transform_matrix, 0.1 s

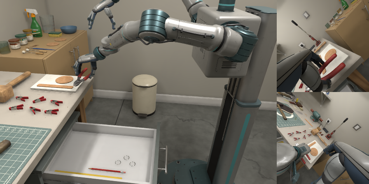R 576 -166 564, 0 0 -100, 100 10 0, 93, tips 15 -10 122, 21 103 119, 4 105 123, -13 105 119, -28 101 98. L 669 -89 346, 25 3 -97, -94 23 -24, 46, tips 15 -16 122, 21 -78 123, 4 -76 123, -13 -74 119, -27 -72 107. Camera 420 909 798, -2 -87 -49, -100 2 1
right matrix: -0.096 0.995 0.001 0.576 0.995 0.096 -0.002 -0.166 -0.002 0.001 -1.000 0.564; gripper: 0.093; thumb: 0.015 -0.010 0.122; index: 0.021 0.103 0.119; middle: 0.004 0.105 0.123; ring: -0.013 0.105 0.119; little: -0.028 0.101 0.098
left matrix: -0.218 -0.943 0.251 0.669 -0.972 0.233 0.031 -0.089 -0.087 -0.237 -0.968 0.346; gripper: 0.046; thumb: 0.015 -0.016 0.122; index: 0.021 -0.078 0.123; middle: 0.004 -0.076 0.123; ring: -0.013 -0.074 0.119; little: -0.027 -0.072 0.107

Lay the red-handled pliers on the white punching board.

right matrix: -0.096 0.995 0.002 0.576 0.995 0.096 -0.001 -0.165 -0.001 0.001 -1.000 0.564
left matrix: -0.148 -0.950 0.274 0.705 -0.986 0.165 0.040 -0.117 -0.083 -0.264 -0.961 0.341; gripper: 0.031; thumb: 0.015 -0.039 0.116; index: 0.021 -0.068 0.122; middle: 0.005 -0.063 0.120; ring: -0.013 -0.073 0.119; little: -0.028 -0.073 0.107
